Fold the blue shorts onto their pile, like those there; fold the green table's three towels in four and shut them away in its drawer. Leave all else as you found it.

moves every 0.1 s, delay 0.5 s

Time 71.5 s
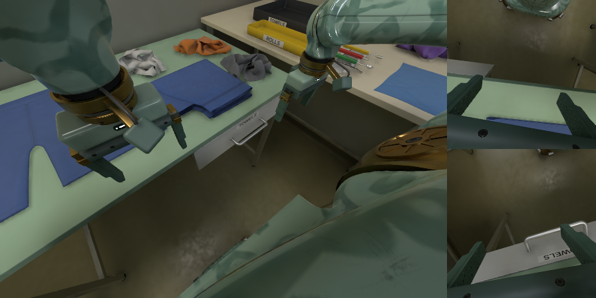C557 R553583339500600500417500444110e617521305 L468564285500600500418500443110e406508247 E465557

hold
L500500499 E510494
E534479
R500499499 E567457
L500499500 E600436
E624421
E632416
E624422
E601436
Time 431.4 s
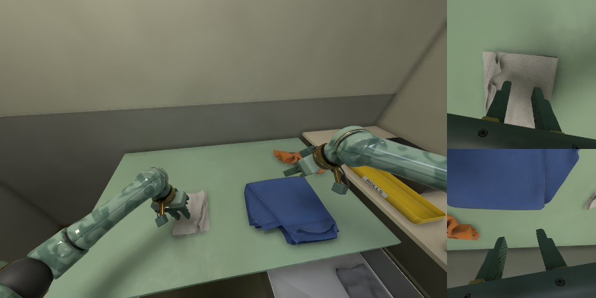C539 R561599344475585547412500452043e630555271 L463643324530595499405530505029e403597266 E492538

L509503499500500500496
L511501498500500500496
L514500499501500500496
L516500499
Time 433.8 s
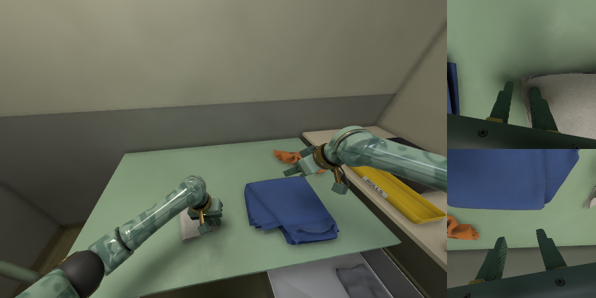C539 R561599344475585547412500452043e630555271 L493647321529596501404529504025e424602272 E492538

L468489505501495505500
L463490506501495505506
L458492507501495505500
L457494506501496505500
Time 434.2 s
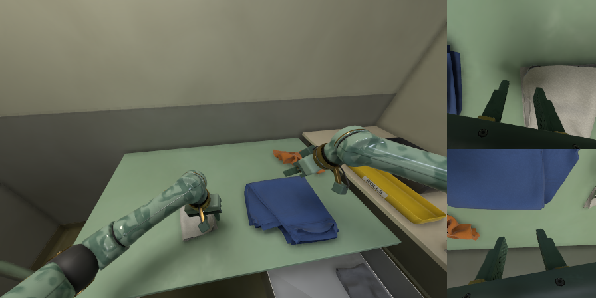C539 R561599344475585547412500452043e630555271 L489638322521597508402521497037e420599275 E492538

L471496504501497503500
hold
hold
hold
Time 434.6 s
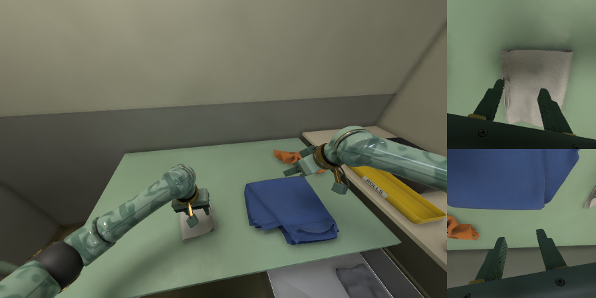C539 R561599344475585547412500452043e630555271 L477634324514598511402515491050e413596275 E492538

hold
hold
L496510503498498500500
L493520507497497500497e506509496
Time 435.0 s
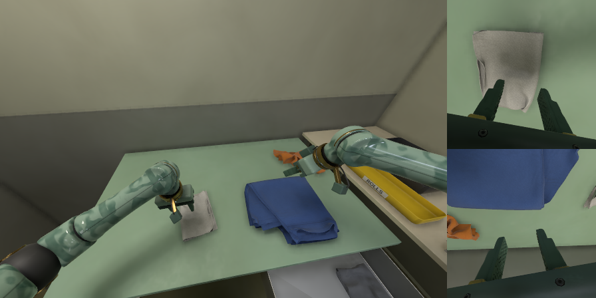C539 R561599344475585547412500452043e630555271 L465632326510599512402511487050e406593273 E492538

L492523509496496499500
L492522508497495499500
L494519507497495500500
L495518505497496500500
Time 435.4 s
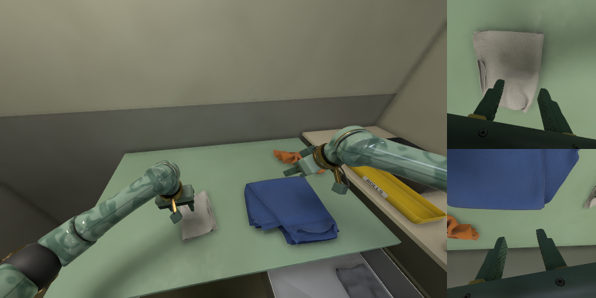C539 R561599344475585547412500452043e630555271 L465633326509599512402511486050e406593273 E492538

L496516503497496499500
L498514502497496499500
L499512501498497500500
L500510500
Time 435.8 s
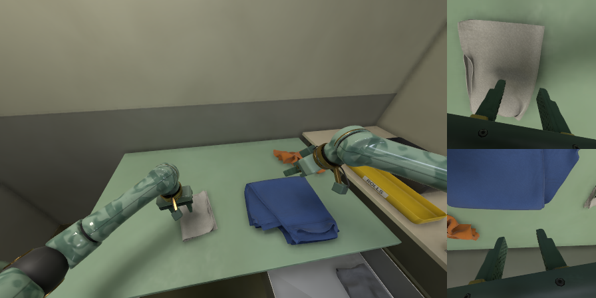C539 R561599344475585547412500452043e630555271 L462641330510599507403511480047e409596272 E492538

L500509499
L499507500
L500504500
hold
